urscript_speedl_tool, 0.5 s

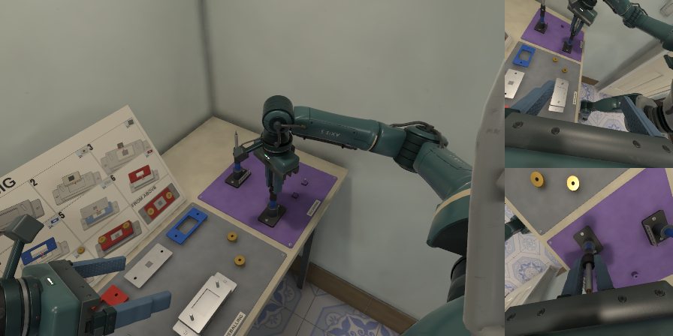R 51 574 548, 1 100 0, -58 0 81, 19. L -160 411 211, 66 55 51, 73 -31 -60, 110. Base. Camera 693, 0 69 73, 100 0 0

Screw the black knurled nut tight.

speedl(in_tool([0.001, -0.001, 0.001, 0.01, -0.01, 0.86]), a=5) # right
rq_move(255) # right
speedl(in_tool([0.000, 0.000, 0.000, 0.00, 0.00, 0.00]), a=5) # left
rq_move(0) # left
set_base([0.000, 0.000, 0.000])
